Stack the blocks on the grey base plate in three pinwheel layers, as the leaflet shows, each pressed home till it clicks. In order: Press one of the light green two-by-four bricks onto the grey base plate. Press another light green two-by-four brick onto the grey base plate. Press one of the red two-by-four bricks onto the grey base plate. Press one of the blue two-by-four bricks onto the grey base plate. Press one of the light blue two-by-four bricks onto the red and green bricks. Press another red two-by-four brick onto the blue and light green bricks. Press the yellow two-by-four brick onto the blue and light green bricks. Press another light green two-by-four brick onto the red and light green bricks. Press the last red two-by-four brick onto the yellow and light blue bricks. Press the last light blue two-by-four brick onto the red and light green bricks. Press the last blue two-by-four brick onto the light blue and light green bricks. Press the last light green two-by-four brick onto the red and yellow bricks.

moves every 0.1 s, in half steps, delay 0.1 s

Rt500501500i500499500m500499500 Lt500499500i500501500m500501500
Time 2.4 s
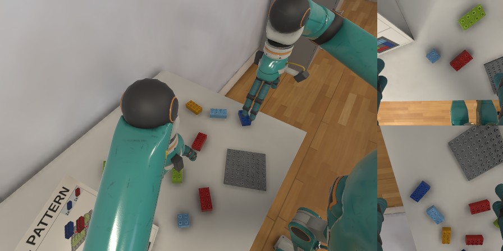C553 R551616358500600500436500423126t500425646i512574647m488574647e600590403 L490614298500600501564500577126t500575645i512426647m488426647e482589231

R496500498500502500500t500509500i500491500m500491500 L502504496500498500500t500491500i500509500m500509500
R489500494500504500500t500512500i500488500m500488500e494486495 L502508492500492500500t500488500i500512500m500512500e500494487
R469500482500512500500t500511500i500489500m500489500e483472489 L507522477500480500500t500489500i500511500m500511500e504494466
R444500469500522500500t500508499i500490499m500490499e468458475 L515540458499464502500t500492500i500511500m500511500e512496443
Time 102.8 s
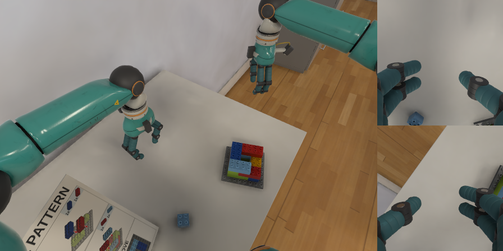C553 R554626385500600493510493401045t500468645i512531647m488531647e607574337 L465636335498600497563504578046t500532645i512469647m488469647e430569272

L412500493502444501500
L409502476502442501500
L408500459502442501500
L409502442500444500500e447486432
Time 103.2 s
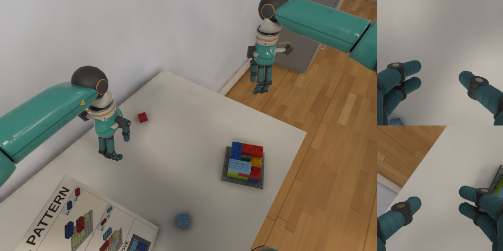C553 R554626385500600493510493401045t500468645i512531647m488531647e607574337 L445636334499600497524503597046t500532645i512469647m488469647e423569265

L409508428500444500500
L406520411500442500500
L407534396500444500500
L416542393500450500500
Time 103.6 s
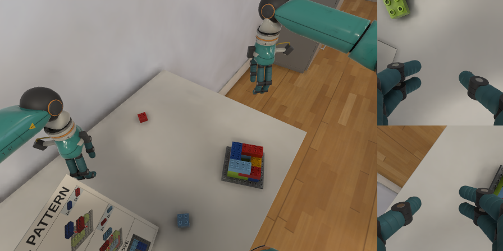C553 R554626385500600493510493401045t500468645i512531647m488531647e607574337 L425638319501600497480503598046t500532645i512469647m488469647e411567248

L430544405500458500500
L456536437500474500500
L479524467500488500500
L493512487
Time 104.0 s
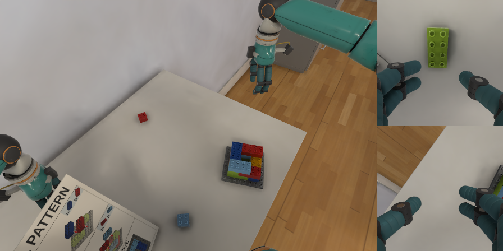C553 R554626385500600493510493401045t500468645i512531647m488531647e607574337 L410647299501600498451502587046t500532645i512469647m488469647e404567229

hold
L499500502
hold
L500502500
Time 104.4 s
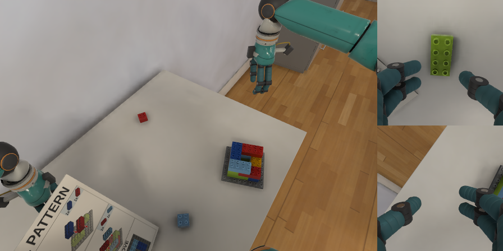C553 R554626385500600493510493401045t500468645i512531647m488531647e607574337 L409649297501600498450502586046t500532645i512469647m488469647e403568227

L500512500
L499526497497500501500
L499536497
L499540497t500497500i500503500m500504500
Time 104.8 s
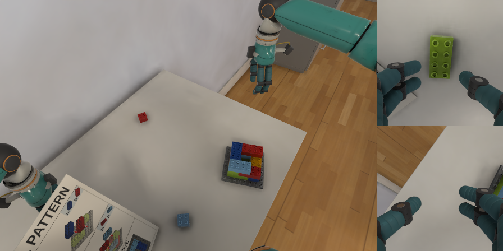C553 R554626385500600493510493401045t500468645i512531647m488531647e607574337 L409652297501600498450503586046t500532645i512469647m488469647e403569228

L496532498t500495499i500504499m500505499
L498522499t500497500i500503500m500503500
L500512500t500494499i500505499m500505499
Lt500500501i500500501m500500501
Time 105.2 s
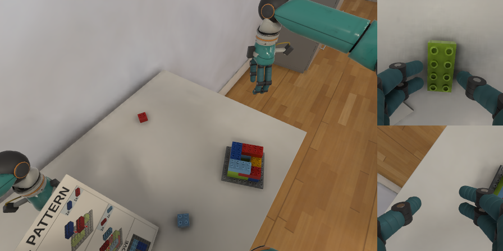C553 R554626385501600493510493401045t500468645i512531647m488531647e607574337 L408658297501600497450503586039t500528645i512472646m488473647e404572229

L500500500m500499500
Lt500497500i500503500m500504500
Lt500489500i500512500m500511500
Lt500493498i500505499m500506499
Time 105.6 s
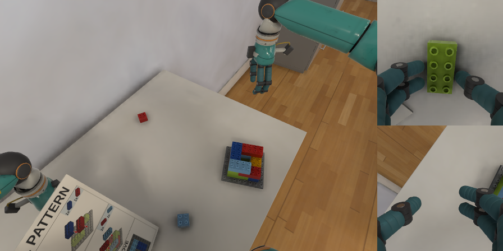C553 R554626385500600493510493401045t500468645i512531647m488531647e607574337 L408659297501600497450503586034t500526646i512474647m488475647e404572229

Lt500499500i500502500m500501500
Lt500491496i500507497m500507497
Lt500481493i500514495m500515495
Lt500474488i500520492m500521492
Lt500475489i500519493
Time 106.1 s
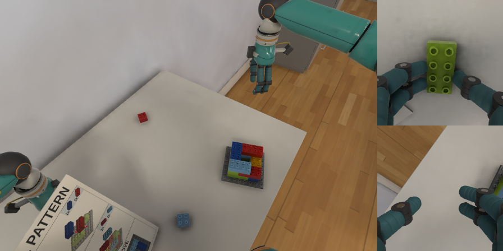C553 R554626385500600493510493401045t500468645i512531647m488531647e607574337 L408659297501600497450503586027t500522645i512478646m488478646e404572229

hold
hold
L500492500e501492503
L501480503e501484498
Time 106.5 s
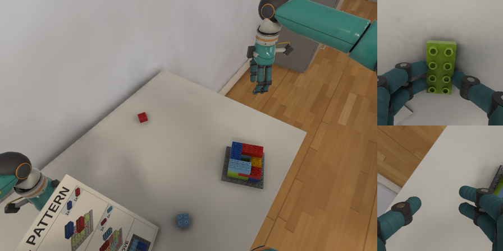C553 R554626385501600493510493401045t500468645i512531647m488531647e607574337 L408659297501600497450503586025t500521645i512478646m488479646e404572229

L503456513500498500500e502480501
L510440523500494500500e504478513
L527442552500490500500
L547456578498486499500
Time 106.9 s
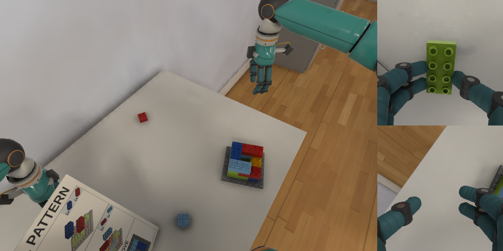C553 R554626385501600493510493401045t500468645i512531647m488531647e607574337 L410649301501600497447503585025t500521645i512478646m488479646e404568230

L557468590498484499500
L560476592500484500500
L568482587500484500500
L577482578500484500500
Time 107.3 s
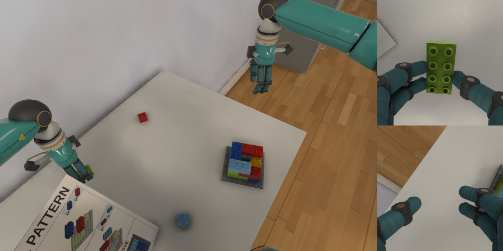C553 R554626385501600493510493401045t500468645i512531647m488531647e607574337 L423642320502600497438504578025t500521645i512478646m488479646e410569247

L588484566502484501500
L596486554502484501500
L603488540500484500500
L608490527500486500500e545490548
